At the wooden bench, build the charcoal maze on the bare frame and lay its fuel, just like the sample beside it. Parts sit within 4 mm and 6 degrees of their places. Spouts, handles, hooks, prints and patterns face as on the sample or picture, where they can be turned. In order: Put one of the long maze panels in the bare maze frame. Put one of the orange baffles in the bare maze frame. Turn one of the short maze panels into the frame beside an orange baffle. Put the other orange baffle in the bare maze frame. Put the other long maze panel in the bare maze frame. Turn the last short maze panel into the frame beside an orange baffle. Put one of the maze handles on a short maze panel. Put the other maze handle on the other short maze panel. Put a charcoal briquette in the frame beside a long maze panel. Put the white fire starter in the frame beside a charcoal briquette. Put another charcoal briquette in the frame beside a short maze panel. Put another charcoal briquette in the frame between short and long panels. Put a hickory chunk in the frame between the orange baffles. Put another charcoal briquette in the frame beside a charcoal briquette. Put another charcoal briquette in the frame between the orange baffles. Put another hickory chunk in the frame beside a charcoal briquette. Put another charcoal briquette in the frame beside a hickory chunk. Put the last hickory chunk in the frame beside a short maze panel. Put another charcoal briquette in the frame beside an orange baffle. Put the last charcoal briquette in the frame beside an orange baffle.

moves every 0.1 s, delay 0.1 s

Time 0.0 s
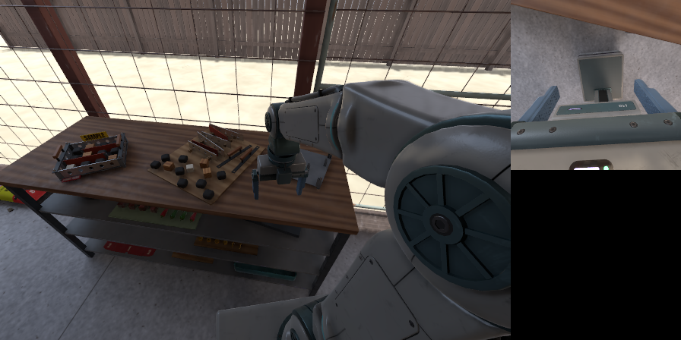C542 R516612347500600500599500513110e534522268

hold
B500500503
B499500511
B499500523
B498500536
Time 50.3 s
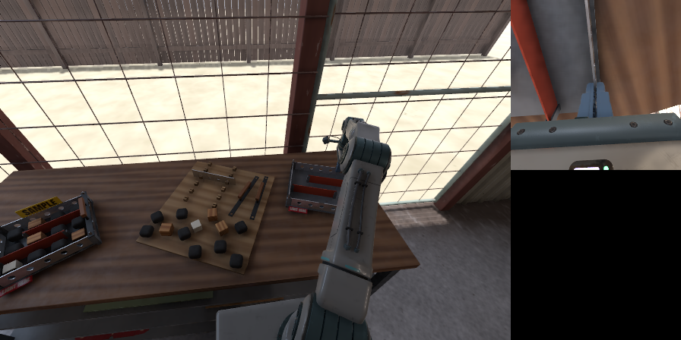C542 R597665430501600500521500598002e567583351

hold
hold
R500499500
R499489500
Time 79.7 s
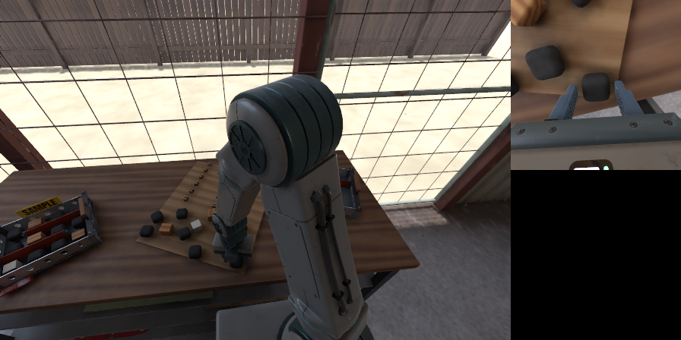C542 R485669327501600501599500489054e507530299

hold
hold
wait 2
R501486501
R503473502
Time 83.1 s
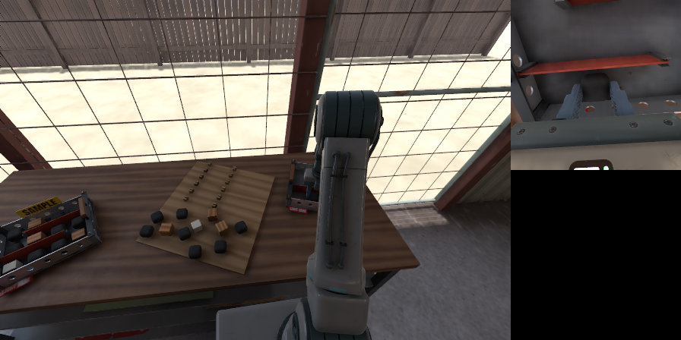C542 R561667390501600500598499479040e538546332

hold
hold
hold
R500500500500500500510
R500500500500500500505
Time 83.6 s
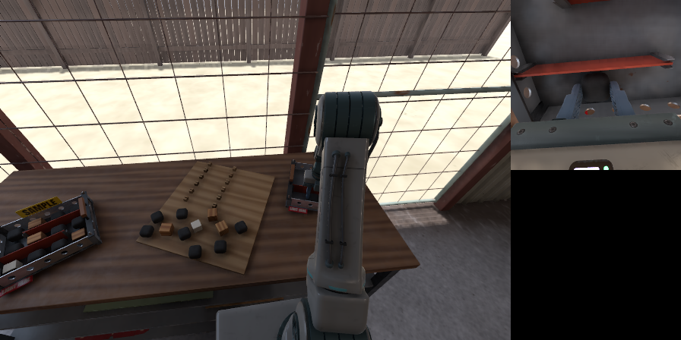C542 R561667390501600500598499479040e538546333

hold
hold
R499493500
R499481500
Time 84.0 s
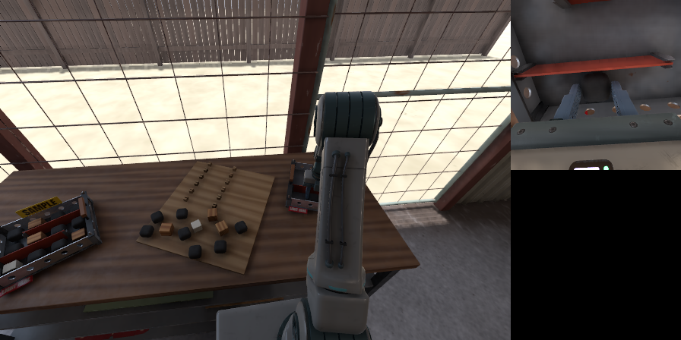C542 R561667390501600500598499479045e538546333

R494472498
R484470495500501500500
R469475492500504500500
R454482488500508500500
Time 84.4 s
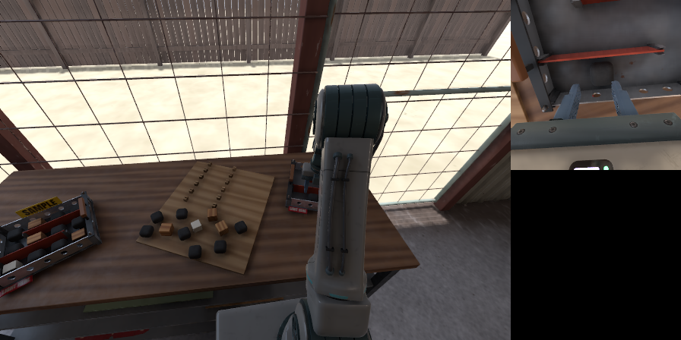C542 R556656389501600501597499477045e536541327

R443490484500511500500
R438497483500513500500
R437500483500515500500
R437502483499515501500
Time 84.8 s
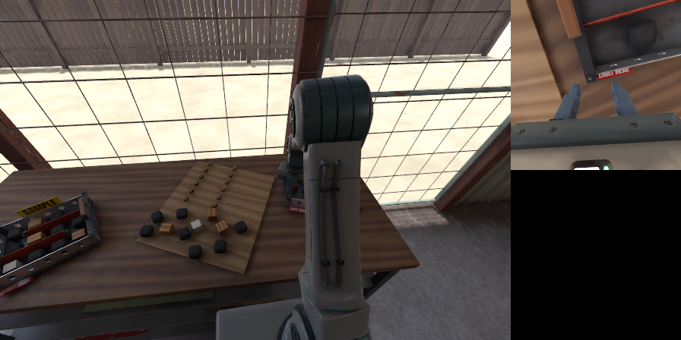C542 R532653383501600501592499461045e525536318

R437502482499515501500
R437503483500514500500
R437503483500514500500
R437503483500515500500
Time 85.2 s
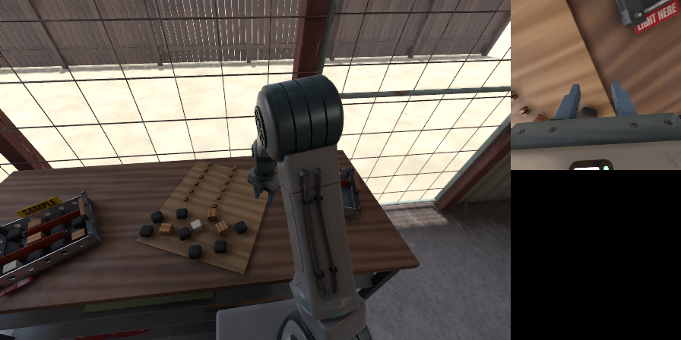C542 R505654376501600501582499442045e513535313

R438502483500515501500
R438502483500515501500
R437503483500515501500
R437503483500514500500
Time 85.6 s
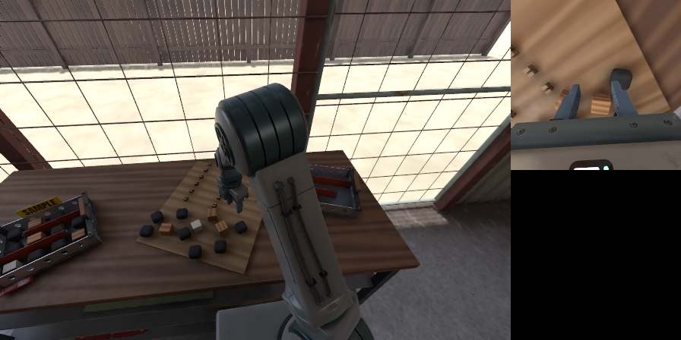C542 R478655368501600500567500426045e501536308

R439504483500513500500
R444505484500512501500
R454507487500509501500
R466508491
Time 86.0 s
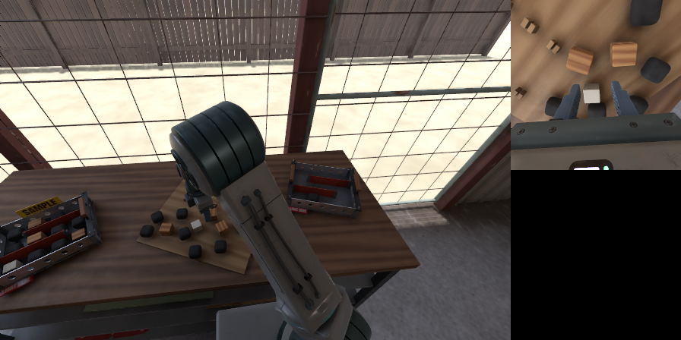C542 R453657362500600501552500415045e488540305

R480507494500501500500
R492504498
hold
hold
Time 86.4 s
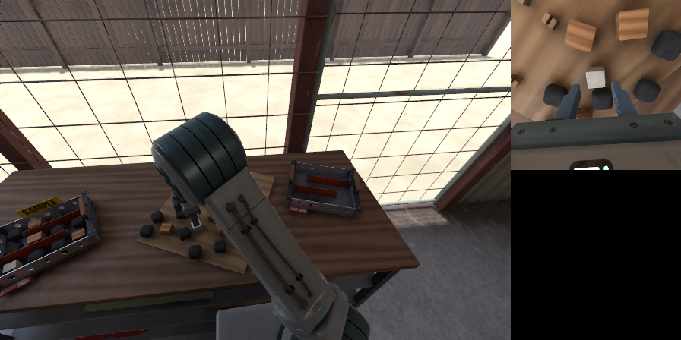C542 R445659360501600500550500413045e482544304

hold
hold
R500508500
R500516500
R500519500
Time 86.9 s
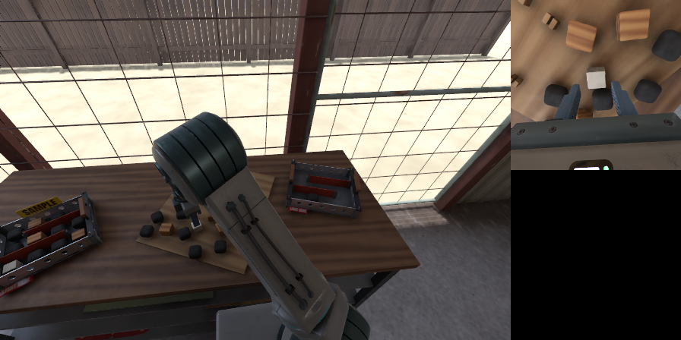C542 R445660360500600501550500414045e482544304

R500516500
R501513499
R501511500
hold
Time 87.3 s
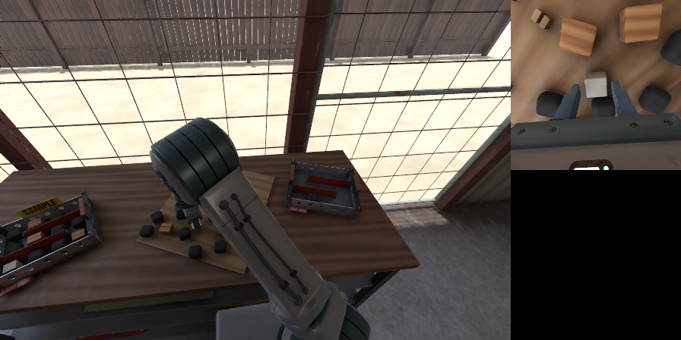C542 R445667360501600500550500414045e479547307

R500501500
R500500500500500500482
R500500500
hold
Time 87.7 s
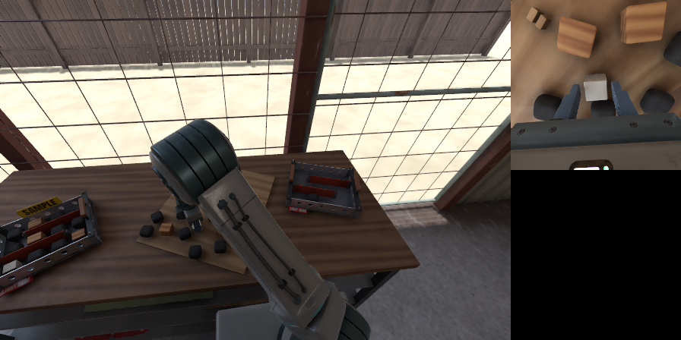C542 R445669360501600501550500414036e478548307

hold
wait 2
R500487500
R501473500
R508465502500501501500
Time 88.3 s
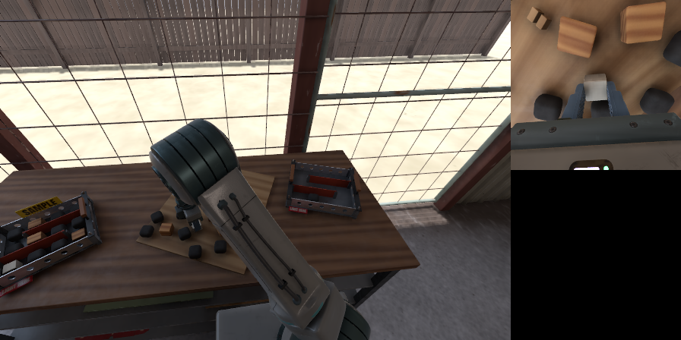C542 R445668360501600500550500414031e479547307

R517466506500502500500
R533471512500505500500
R546476516500509500500
R556483519500512500500
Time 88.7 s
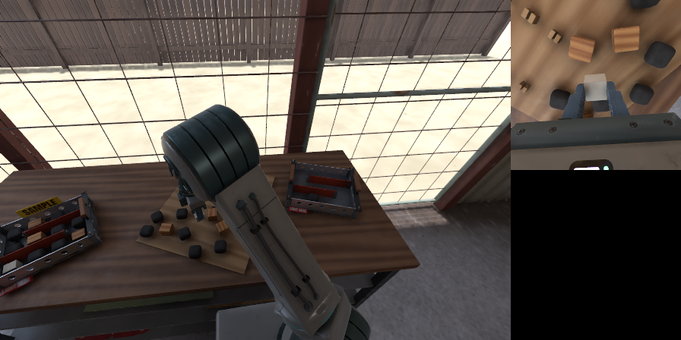C542 R453653362500600501547501412031e488540303

R560488521500513499500
R561492522500513499500
R562493522500514500500
R562493522500514500500
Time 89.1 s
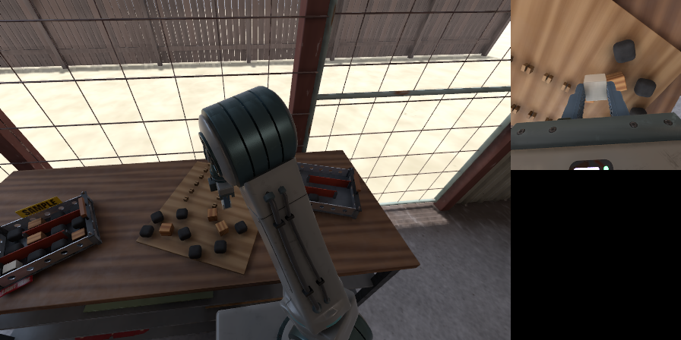C542 R474648369500600501532501405031e498535304

R561493521500514500500
R561493521500514499500
R562494521500514499500
R562494521500514500500
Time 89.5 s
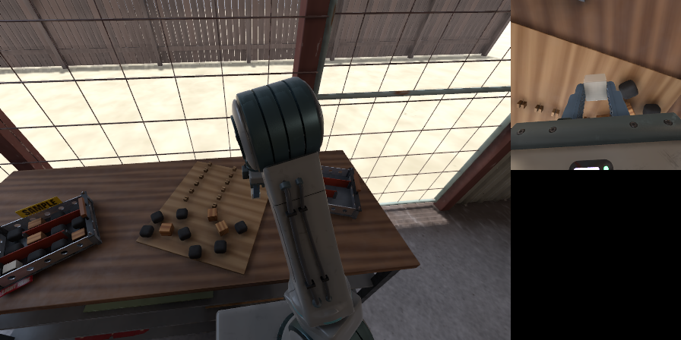C542 R504644380500600500509500400031e507534309

R561495522500514500500e512506519
R560499521500513499500
R556505520500512499500
R547513516500510500500
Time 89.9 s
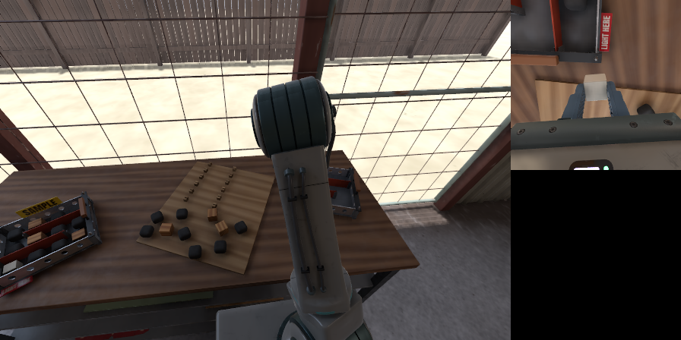C542 R530643388501600500489500401031e512537317

R534520512500507500500
R518524506
R507523502
R501515500501500500500
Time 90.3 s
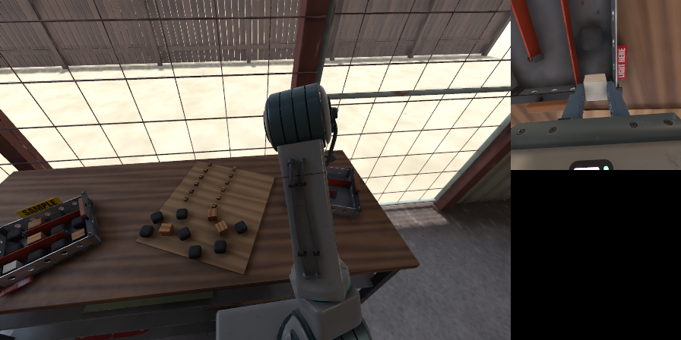C542 R545650394501600499478500402031e517543327

hold
R500500500
hold
R500502500
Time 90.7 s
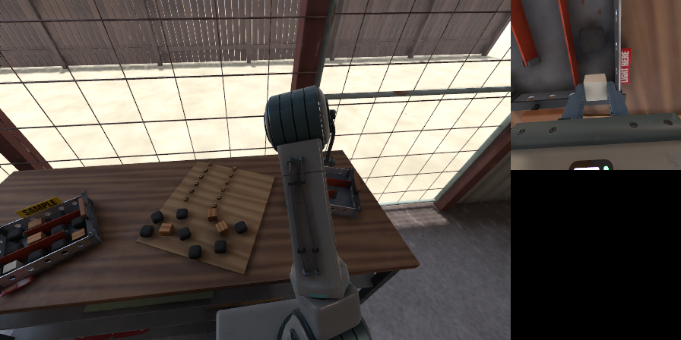C542 R545654394501600500478500402031e517544329

R500512500
R500522500
R501526500
R500523499
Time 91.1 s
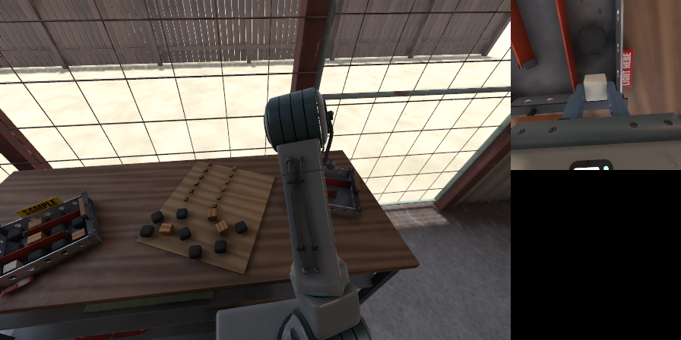C542 R546659394501600500478500402031e517546331

R500518499
R500513500
hold
R500501500
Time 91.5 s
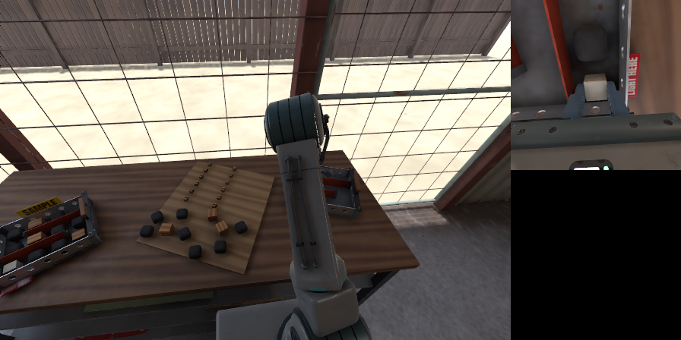C542 R546667394501600500478500402031e517550335

hold
hold
R500500500500500500510
R500500500500500500505
hold
